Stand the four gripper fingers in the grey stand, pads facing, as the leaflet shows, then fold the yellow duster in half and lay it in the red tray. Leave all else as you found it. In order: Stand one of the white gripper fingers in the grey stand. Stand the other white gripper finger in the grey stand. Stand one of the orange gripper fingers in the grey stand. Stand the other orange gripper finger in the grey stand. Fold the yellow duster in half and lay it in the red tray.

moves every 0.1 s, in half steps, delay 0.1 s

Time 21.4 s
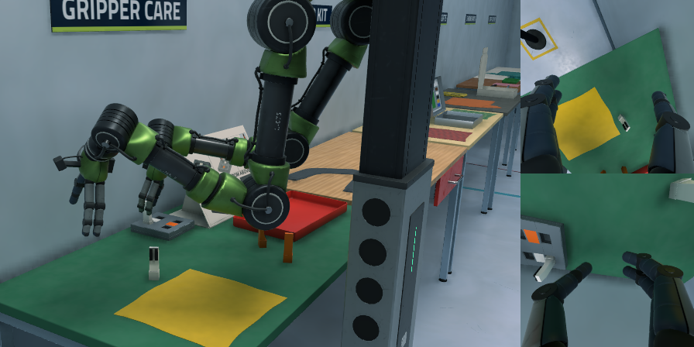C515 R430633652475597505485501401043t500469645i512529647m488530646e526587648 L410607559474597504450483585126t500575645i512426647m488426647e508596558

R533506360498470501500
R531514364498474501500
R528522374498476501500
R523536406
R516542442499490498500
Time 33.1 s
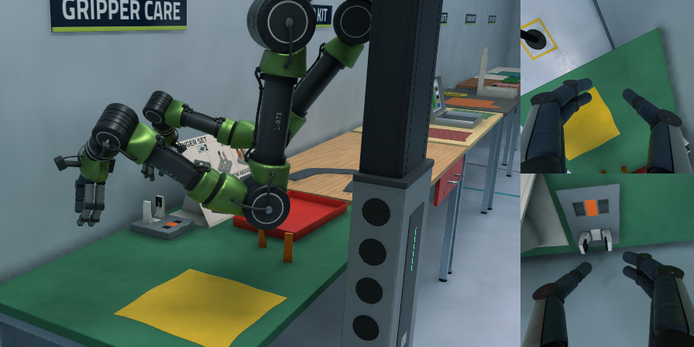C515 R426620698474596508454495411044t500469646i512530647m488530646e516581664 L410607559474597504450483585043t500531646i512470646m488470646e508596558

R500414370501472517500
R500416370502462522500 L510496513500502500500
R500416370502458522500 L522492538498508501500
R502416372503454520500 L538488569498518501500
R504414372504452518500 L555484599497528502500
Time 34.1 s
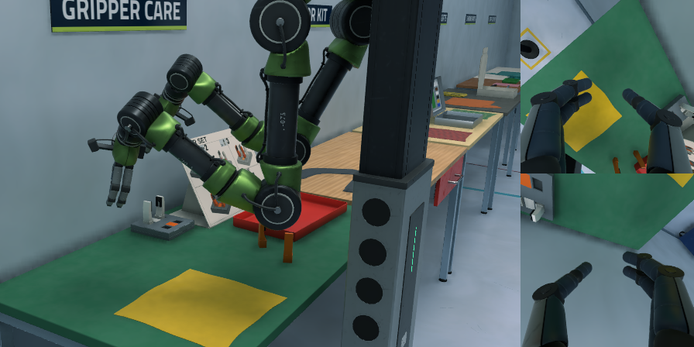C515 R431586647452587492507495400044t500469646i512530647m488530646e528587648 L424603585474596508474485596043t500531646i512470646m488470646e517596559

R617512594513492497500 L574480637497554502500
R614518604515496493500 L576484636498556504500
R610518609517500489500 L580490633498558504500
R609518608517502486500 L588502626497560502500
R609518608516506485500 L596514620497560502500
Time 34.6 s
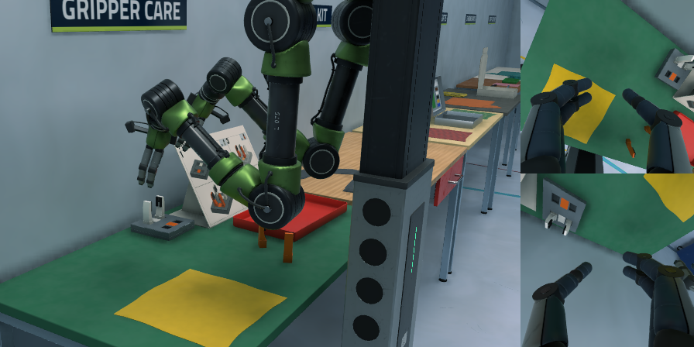C515 R454588665453588497515504401044t500469646i512530647m488530646e549594654 L439599614475596514513489598043t500531646i512470646m488470646e515596558

R609518608515508483500 L601528614497560502500
R609518608514512482500 L607540604497560502500
R609518608512514480500 L611550596497560502500
R609518608511518479500 L613558590497560502500
R606518607510522480500 L613562587497558502500
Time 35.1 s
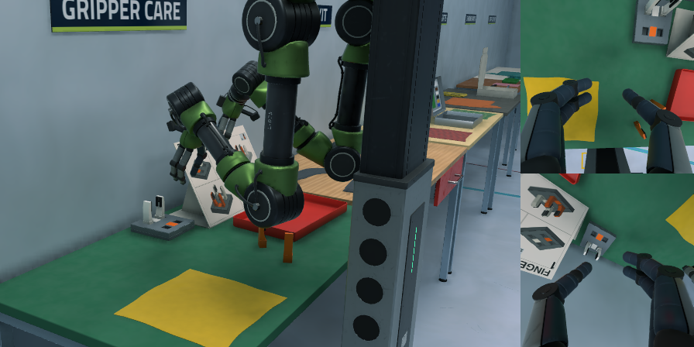C515 R477592688464593508510513401044t500469646i512530647m488530646e565596656 L460605638480596520554493584043t500531646i512470646m488470646e514596559

R605518606508526481500 L612564585497558502500
R595518596506526482500 L612564585498556501500
R580514580506524485500 L612564585498554501500
R556510555504518489500 L612566585498550501500
R532506531 L612566585497548502500
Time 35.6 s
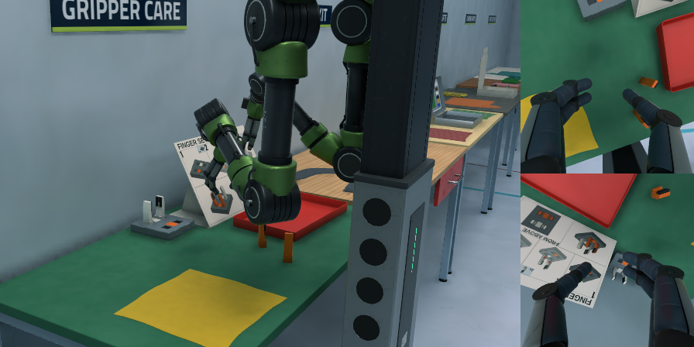C515 R498596710479596518496517402044t500469646i512530647m488530646e572596653 L484619657487596524583497555043t500531646i512470646m488470646e512596562

L610568582498544501500
L606572577498540501500
L589574565500532500500
L563574545500520500500
L534560524500510500500
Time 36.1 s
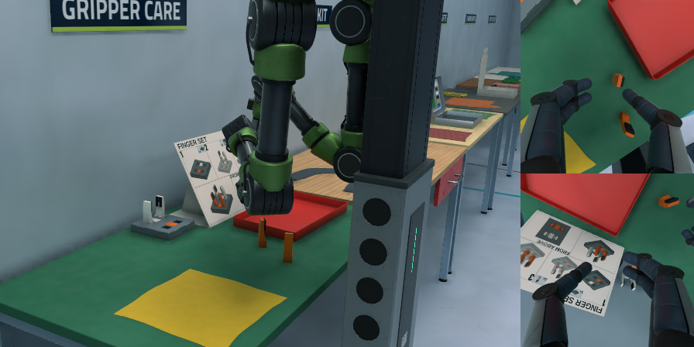C515 R502597714482596519492518402044t500469646i512530647m488530646e572596653 L506634674493597524596500527043t500531646i512470646m488470646e511595573

L515538509
L504516502503502500500
hold
hold
hold
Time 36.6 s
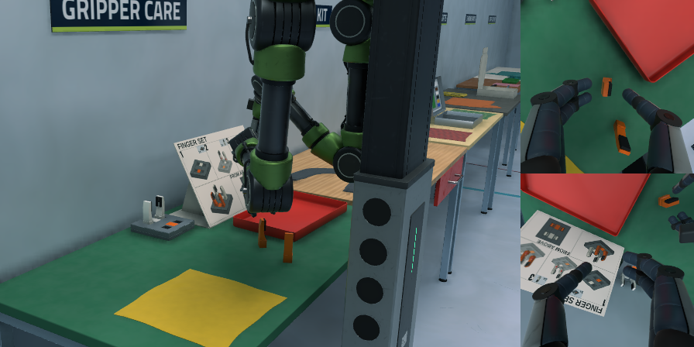C515 R502597714482596520492518402044t500469646i512530647m488530646e572596653 L510642678494597525597500523043t500531646i512470646m488470646e511595575

hold
hold
R501498494
L499500496
hold
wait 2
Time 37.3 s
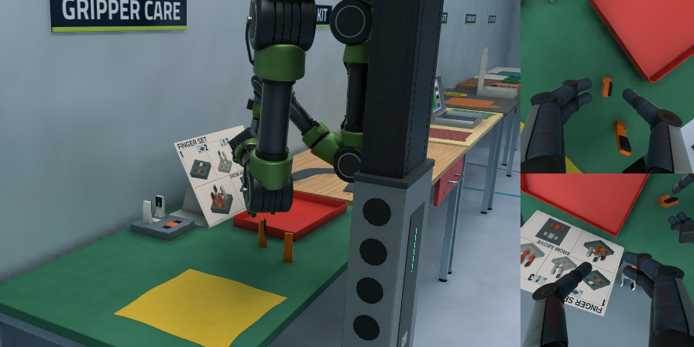C515 R502597714482596520492518402044t500469646i512530647m488530646e572596653 L510642677494597525597500523043t500531646i512470646m488470646e511595574

L502522496500504500500t500496500i500503500m500503500
L501546494500506500500t500495500i500505500m500505500
L501558494t500495500
L501552494t500495500i500505500m500505500
L502536496500502500500t500495500i500505500m500505500
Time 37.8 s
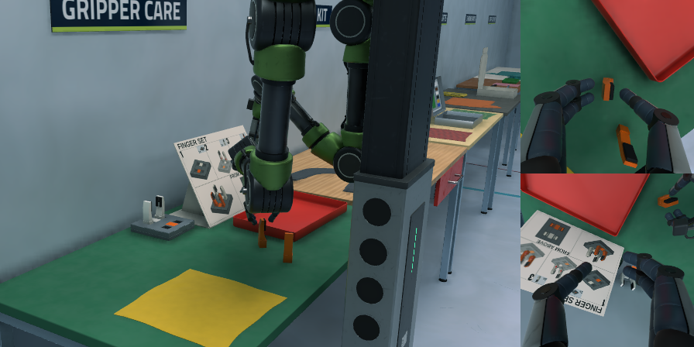C515 R502597714482596520492518402044t500469646i512530647m488530646e572596653 L510649677495597525598500520034t500526646i512475646m488475646e511595574

L502524496t500495500i500505500m500505500
Lt500495500i500505500m500505500
L502506499t500495500i500505500m500505500
Lt500495500i500505500m500505500
Lt500495500i500505500m500505500
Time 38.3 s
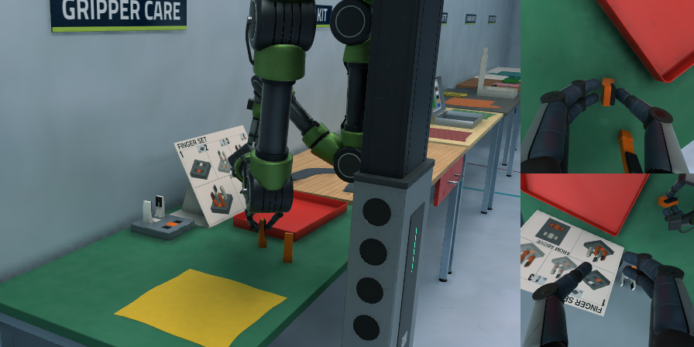C515 R502597714482596520492518402044t500469646i512530647m488530646e572596653 L510653677495597525598500519020t500519646i512481646m488481646e511595574

Lt500495500i500505500m500505500
Lt500499500i500502500m500505500
Lt500495498i500503499m500503499
Lt500490495i500506497m500506497
Lt500486494i500509496m500509496
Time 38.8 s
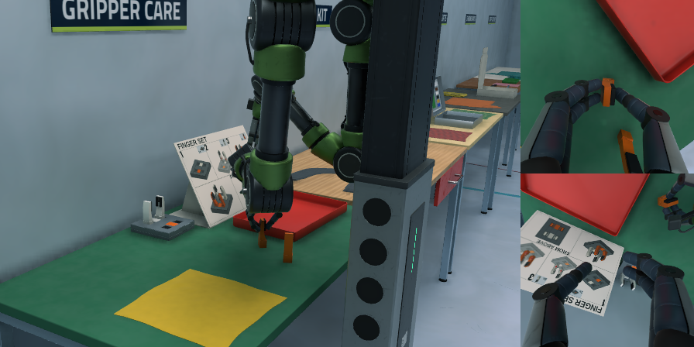C515 R502597714482596520492518402044t500469646i512530647m488530646e572596653 L510653677495597525598500519015t500516646i512484647m488485647e511595574

hold
Li500510496m500510496
hold
L496484498
L490460500
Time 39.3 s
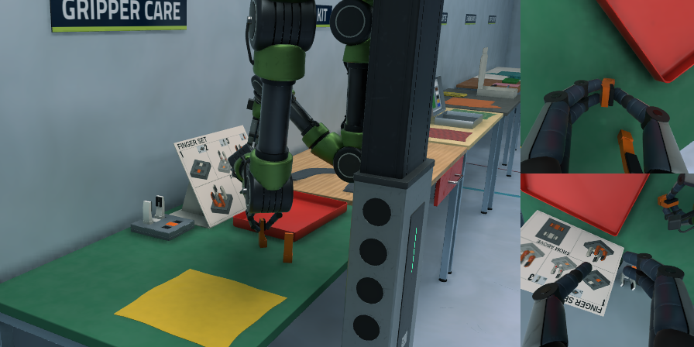C515 R502597714482596520492518402044t500469646i512530647m488530646e572596653 L510653677495597525598500519013t500515645i512484646m488485646e511595574

L465442507500492500500
L428438515498480501500
L394448524498466501500
L371462530498456501500
L362474531498448504500
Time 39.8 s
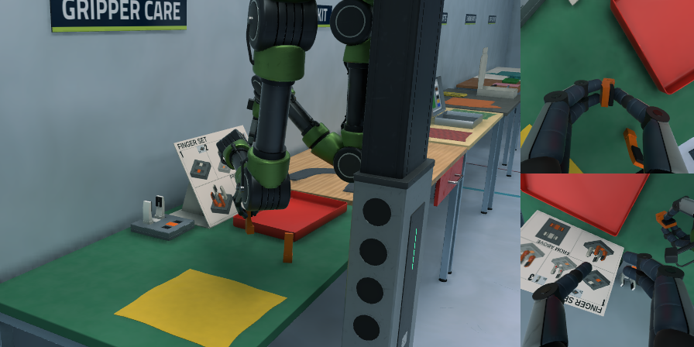C515 R502597714482596520492518402044t500469646i512530647m488530646e572596653 L497643680492597524595501532013t500515645i512485646m488485646e509594577

L361480533498444504500
L362482531498442504500
L361482533498440504500
L359484531498440504500
L358484532498442504500
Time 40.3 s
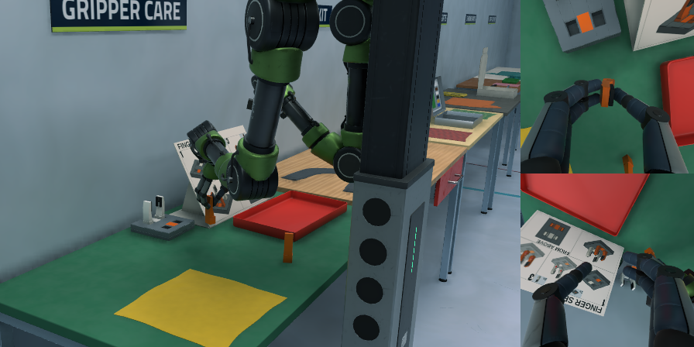C515 R502597714482596520492518402044t500469646i512530647m488530646e572596653 L467639687482597516574503567013t500514645i512485646m488485646e501591586

L361490533498448504500
L363496533500454503500
L386512526500464503500
L421530516500478503500
L459536506
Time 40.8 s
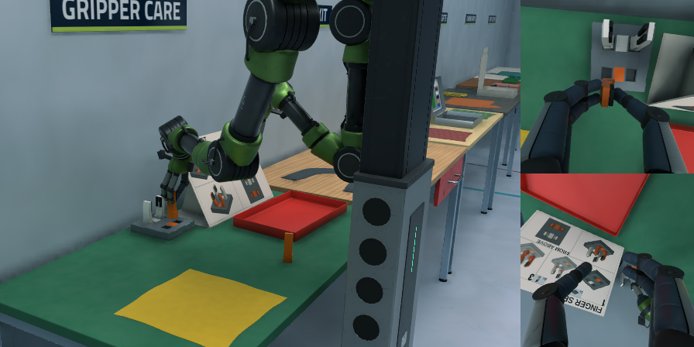C515 R502597714482596520492518402044t500469646i512530647m488530646e573596653 L438639693476597507547505588013t500514645i512485646m488485646e490584599

L486524501501496502500
hold
hold
hold
hold
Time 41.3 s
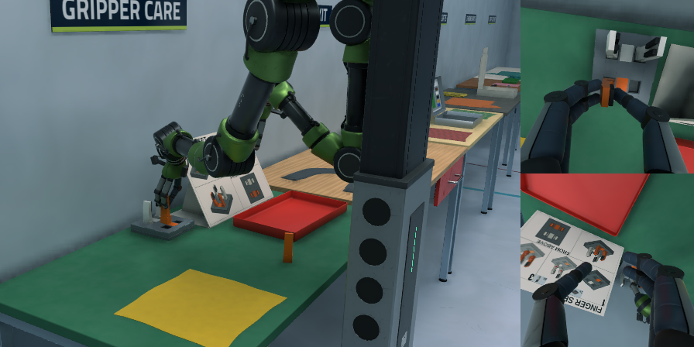C515 R502597714482596520492518402044t500469646i512530647m488530646e573596653 L435643694475597506544505590013t500514645i512485646m488485646e487582601

L500500497
L500504497500502500500
L500508497500504500500
L502510499
L502510499502504499500
L502510499
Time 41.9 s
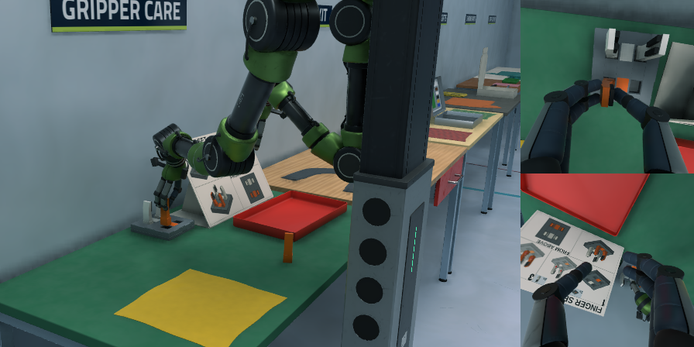C515 R502597714482596520492518402044t500469646i512530647m488530646e573596653 L435645694476597507545505589013t500514645i512485646m488485646e487582601

L500512497
L500510497
L500510497
L503510498
L503512498
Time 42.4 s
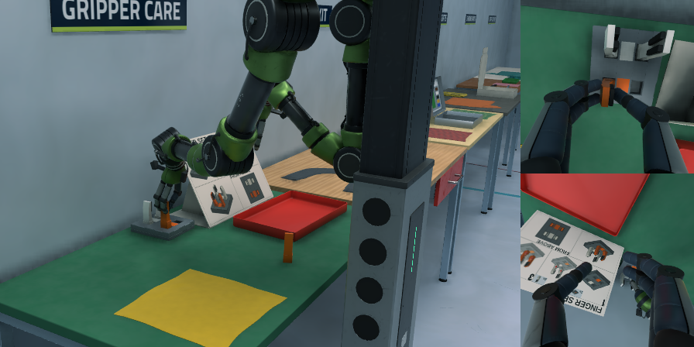C515 R502597714482596520492518402044t500469646i512530647m488530646e573596653 L435648694476597508546504588013t500515645i512485646m488485646e486581602

L502512499
L500512497t500489496m500511496
L500510497
L500508497
hold
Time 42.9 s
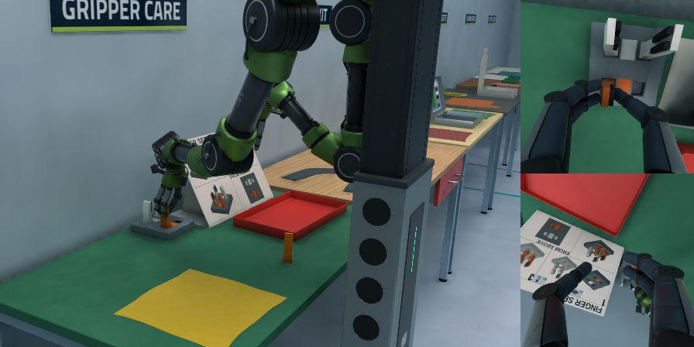C515 R502597714482596520492518402044t500469646i512530647m488530646e573596653 L435650694476597507546505588013t500515645i512485646m488485646e486581602

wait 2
Lt500494498i500506498m500506498
Lt500499500i500501500m500501500
Lt500501500i500499500m500499500
Lt500503500i500497500m500497500
Lt500504500i500496500m500496500
Lt500508500i500493500m500493500
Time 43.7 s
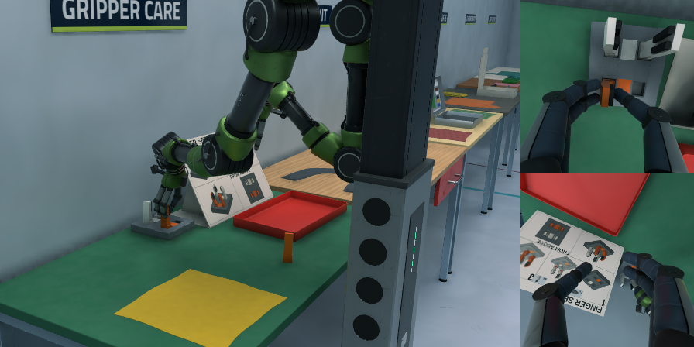C515 R502597714482596520492518402044t500469646i512530647m488530646e573596653 L435651694476597508546504588018t500517645i512482646m488482647e486581602

Lt500516500i500485500m500485500
Li500487500
Lt500510500
hold
hold
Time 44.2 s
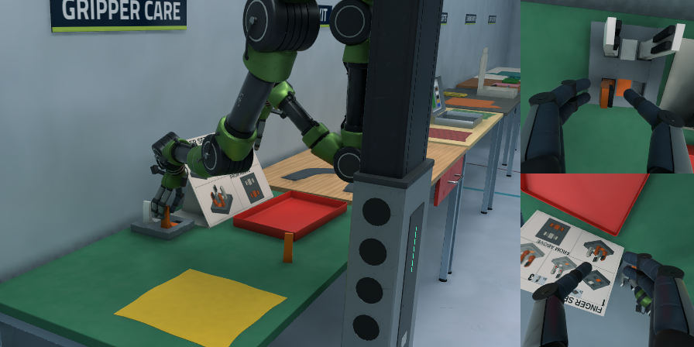C515 R502597714482596520492518402044t500469646i512530647m488530646e573596653 L435651694476597508546504588048t500533645i512468647m488468647e486581602

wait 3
L502486496
L502464496
L506442495
L515426491500502500500
L536424482498508501500
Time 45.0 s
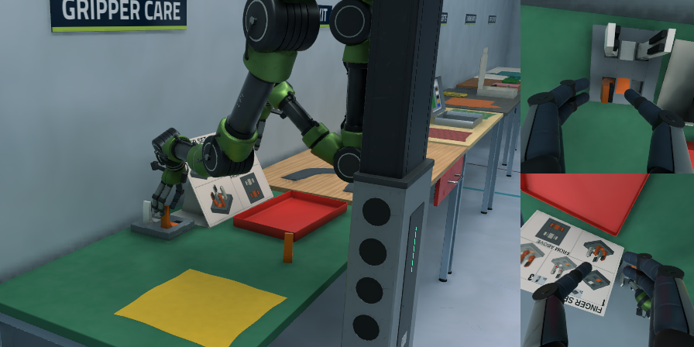C515 R502597714482596520492518402044t500469646i512530647m488530646e573596653 L435646694476597508546504588049t500534645i512467646m488467647e487582601

L570430466496516498500
L599448451495526496500
L620468439492536493500
L629486435491544492500
L634496434489548493500
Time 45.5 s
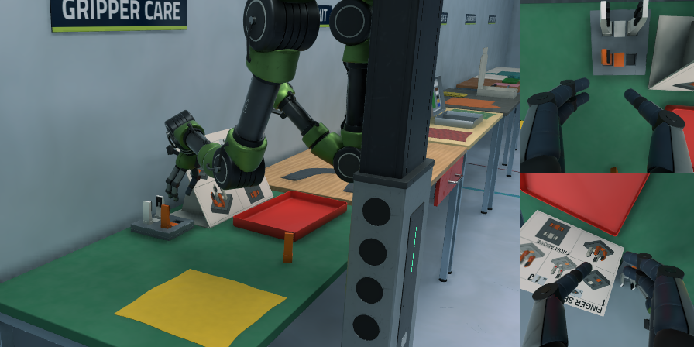C515 R502597714482596519492518402044t500469646i512530647m488530646e573596653 L450633687478597509558506581050t500534645i512467646m488467647e494588593

L634502434488552491500
L635504433488554491500
L635504433490556490500
L635504433490556490500
L635504433489556489500
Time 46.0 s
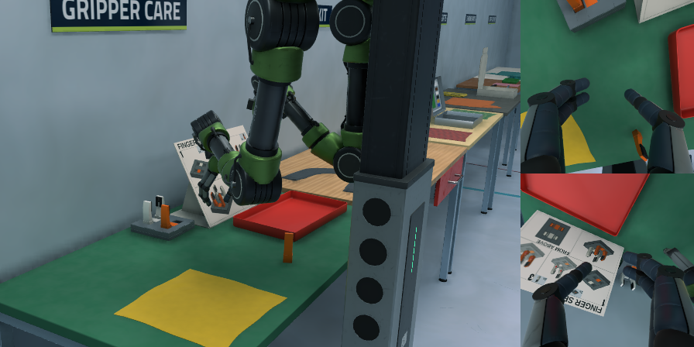C515 R502597714482596520492518402044t500469646i512530647m488530646e572596653 L478633673487599508584507554050t500534645i512467646m488467647e504593581

L635504433487554490500
L636504434488552491500
L635506436490550490500
L635510436491546492500
L630518436491542492500
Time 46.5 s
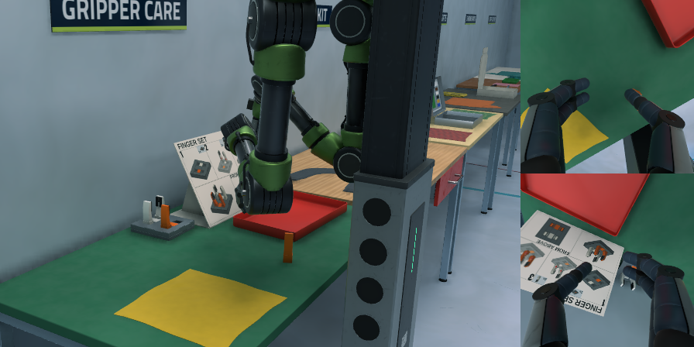C515 R502597714482596520492518402044t500469646i512530647m488530646e572596653 L507634660495600504598504518050t500534645i512467646m488467647e511595572

L612528446492532493500
L578542460495522494500
L546544477
L520532490
hold
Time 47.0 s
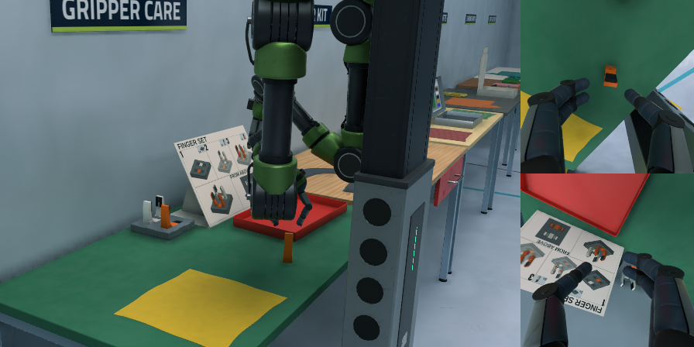C515 R502597714482596520492518402044t500469646i512530647m488530646e572596653 L528640650499600500600501496050t500534645i512467646m488467647e513596565

L503504498500500500500
L500500497
hold
L500500497t500497500i500503500m500503500
L500518500500506500500t500495500i500505500m500505500
L500538500500510500500
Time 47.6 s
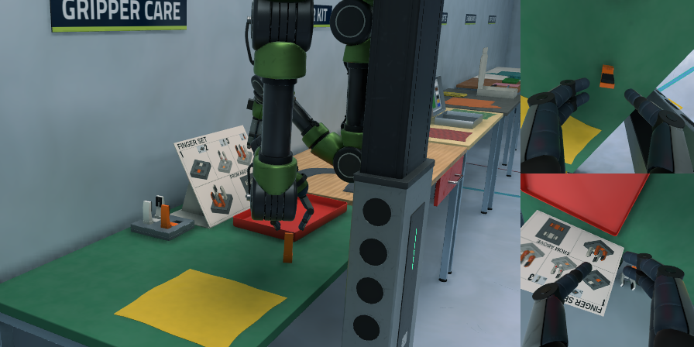C515 R502597714482596520492518402044t500469646i512530647m488530646e572596653 L529642650499600500600501495049t500533645i512467646m488467647e514596565

L498548501500512500500t500495500i500505500m500505500
L500548500t500495500i500505500m500505500
L500538500t500495500i500505500m500505500
L502526499t500495500i500505500m500505500
L502514499t500495500i500505500m500505500
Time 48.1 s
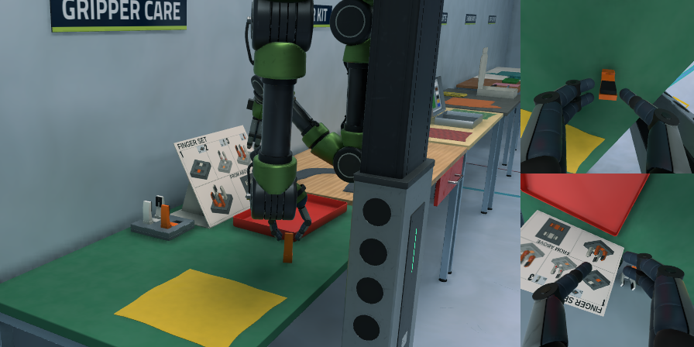C515 R502597714482596520492518402044t500469646i512530647m488530646e572596653 L528651650500600500599500489034t500526645i512475647m488475647e514596566

Lt500495500i500505500m500505500
Lt500495500i500505500m500505500
Lt500495500i500505500m500505500
L500500497t500495500i500505500m500505500
Lt500501500i500505500m500500499
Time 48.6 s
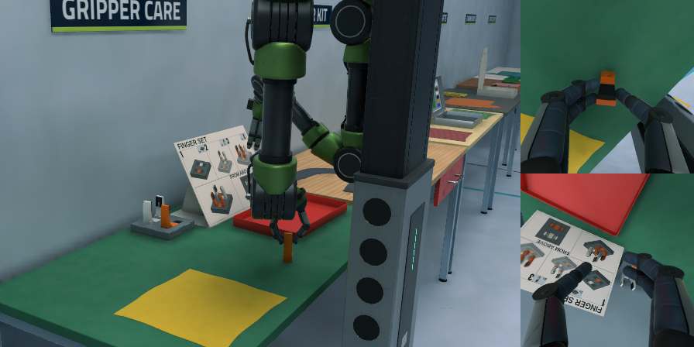C515 R502597714482596520492518402044t500469646i512530647m488530646e572596653 L528653650500600500599500489021t500519645i512481647m488481647e514596566

Lt500496498i500503499m500504499
Lt500490496i500506497m500507497
Lt500485494i500508496m500510497
hold
Li500509497
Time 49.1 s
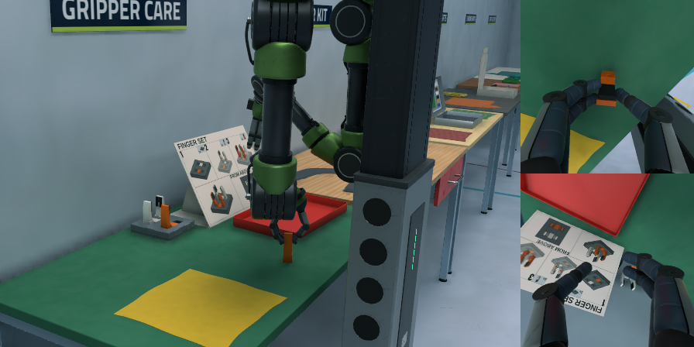C515 R502597714482596520492518402044t500469646i512530647m488530646e572596653 L528653650500600500599500489018t500518645i512483646m488482646e514596566

Lt500488496m500510497
L500486500503500500500t500489496
L494462502503502500500
L479440512516510505500
L452432527544524514500
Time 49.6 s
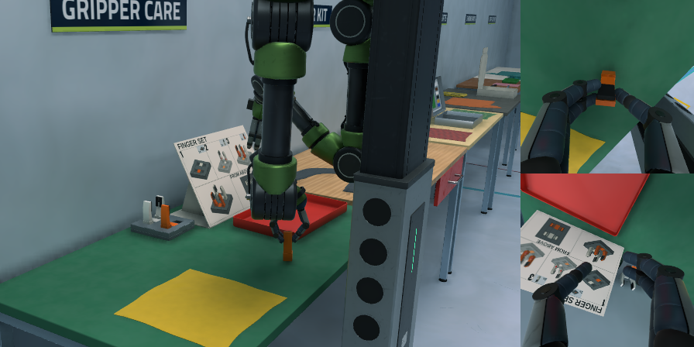C515 R502597714482596520492518402044t500469646i512530647m488530646e572596653 L528651650499600501599501489018t500517645i512483646m488482646e514596566

L430438540568540523500
L414448549579554533500
L408458551576564542500
L409466553569570550500
L412472553561574556500
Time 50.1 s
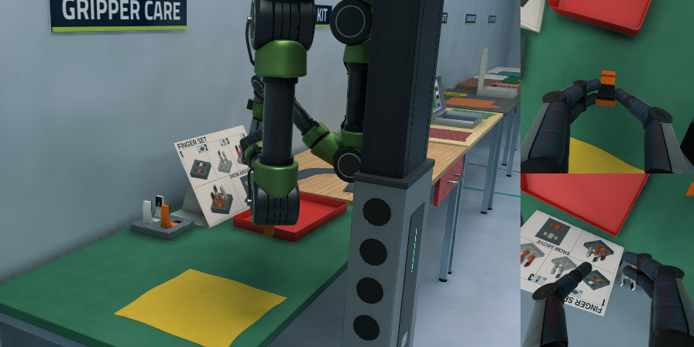C515 R502597714482596520492518402044t500469646i512530647m488530646e572596653 L513639660490589544590526466018t500517645i512483646m488482646e514596556

L415474554552578561500
L415476551545580564500
L418478548537582567500
L421478549530582571500
L423478547524582573500
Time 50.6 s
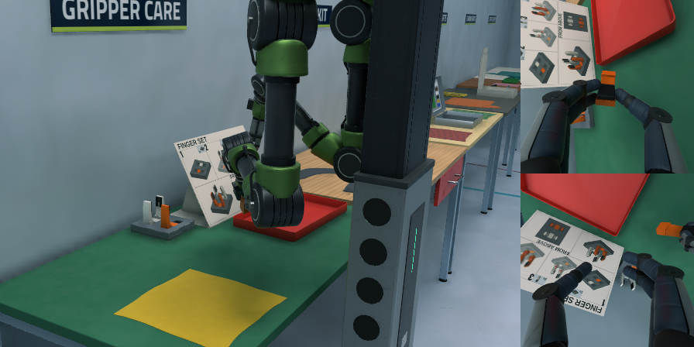C515 R502597714482596520492518402044t500469646i512530647m488530646e572596653 L495632672495561579541573446018t500517645i512483646m488482646e515596555

L426476548517584573500
L426476548509584574500
L427476547502584574500
L430476547495582575500
L432474546489582574500
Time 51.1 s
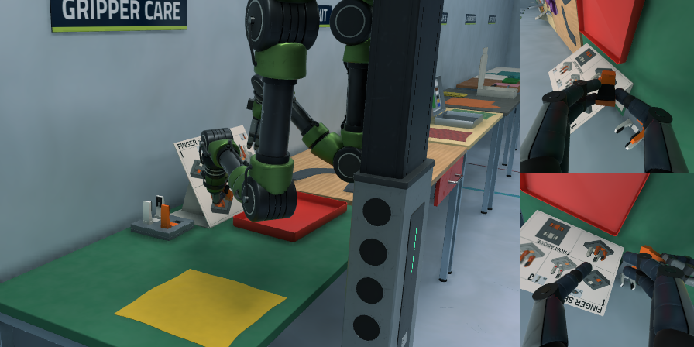C515 R502597714482596520492518402044t500469646i512530647m488530646e572596653 L479627683517554582465582454018t500517645i512483646m488482646e510596567

L432474546484582574500
L433472547480582572500
L431472548474582571500
L431472551467580569500
L429470553460580566500
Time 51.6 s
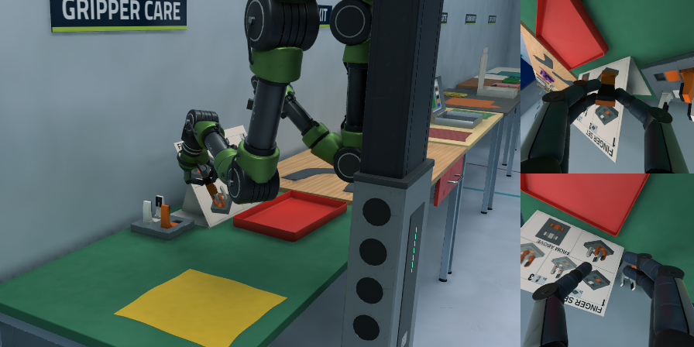C515 R502597714482596520492518402044t500469646i512530647m488530646e572596653 L464623693528575560411544487018t500517645i512483646m488482646e501592586

L429470555455578563500
L426468558449576558500
L431470554450566549500
L442474545453554537500
L458480530463536524500
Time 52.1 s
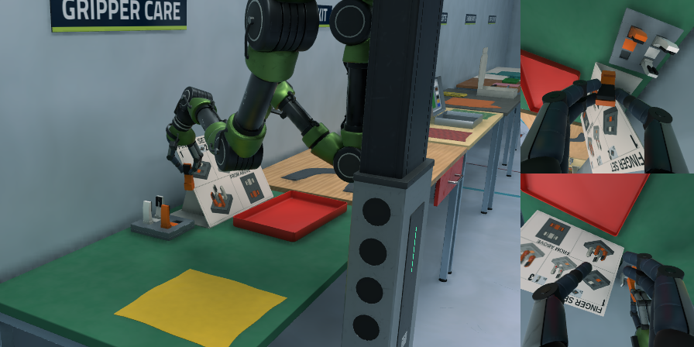C515 R502597714482596520492518402044t500469646i512530647m488530646e573596653 L448618704512598517406506534018t500517645i512483646m488482646e492578610

hold
L491492502492508506500
hold
hold
hold
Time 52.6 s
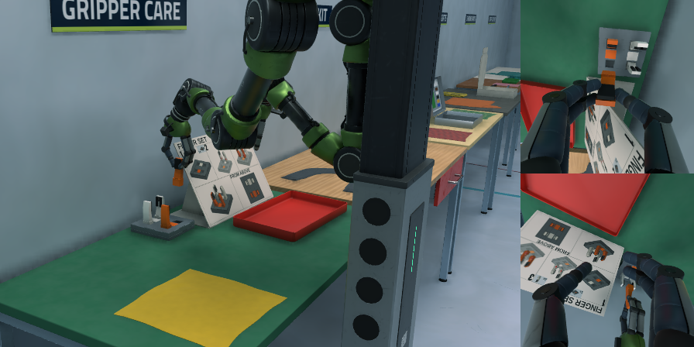C515 R502597714482596520492518402044t500469646i512530647m488530646e573596653 L442615707503600499412503548018t500517645i512483646m488482646e489570620

L502500499
R502508499e497508502 L502508499e498506501
R500524497e497524502 L500522497e498522501
R500542497e498540501 L500540497e498540501
R500554497e500550500 L500554497e498550501
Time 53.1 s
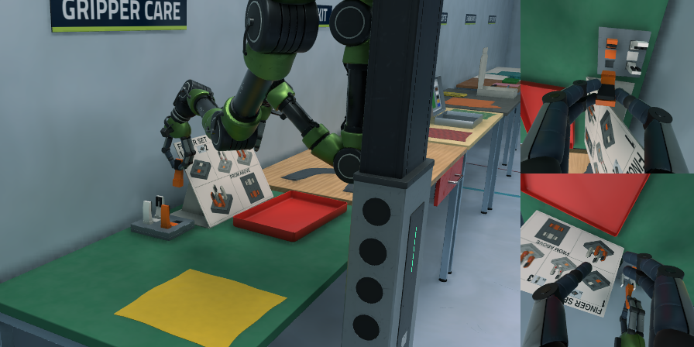C515 R502599714482596519492518402044t500469646i512530647m488530646e573597653 L443617708503600499412503548018t500517645i512483646m488482646e489571620

R500560497e502554499 L500560497e498552501
R500556497e500554500 L500558497e498554501
R500544497e492554503 L500546497e498552501
R500526497e491538505 Le498536501
Lt500490497m500511496
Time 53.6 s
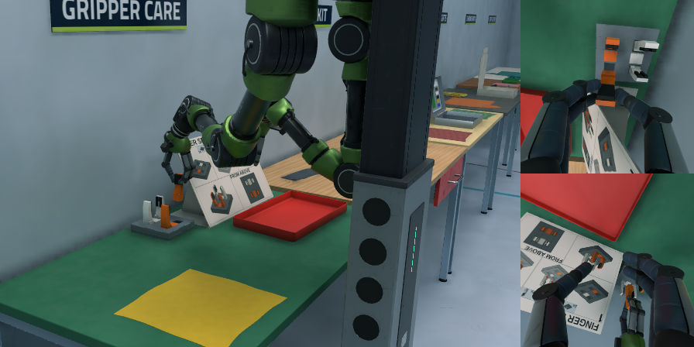C515 R502611714482597519492518402044t500469646i512530647m488530646e573608653 L442629708503600499412503548018t500517645i512483646m488482646e489582620

R502500496
hold
hold
hold
hold
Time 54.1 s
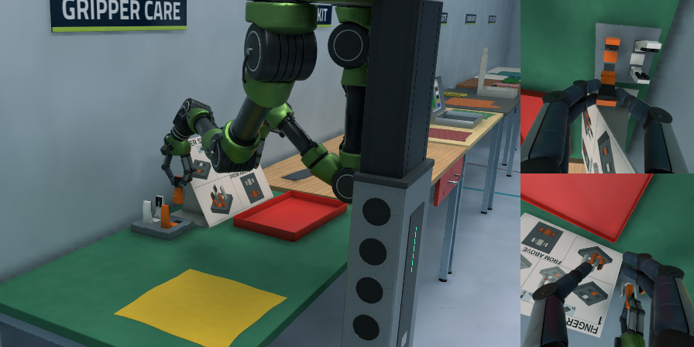C515 R502612714482596520492518402044t500469646i512530647m488530646e573611653 L442630708503600499412503548018t500518645i512483646m488482646e489584620

L500528497
L498554497
L498572497
L498568497
L500546497
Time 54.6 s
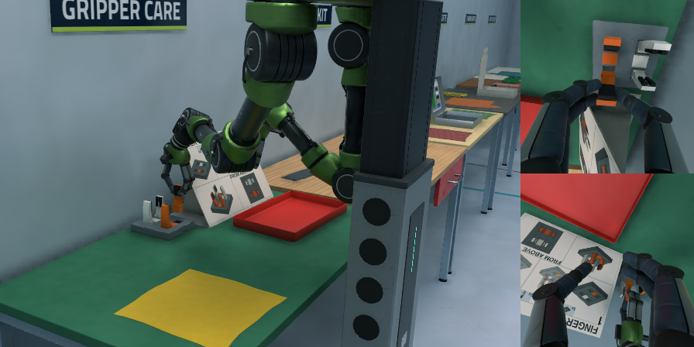C515 R502612714482596520492518402044t500469646i512530647m488530646e573611653 L442639708503600499412503548018t500518645i512483646m488482646e489585620

hold
hold
hold
hold
L500500497
L500504497
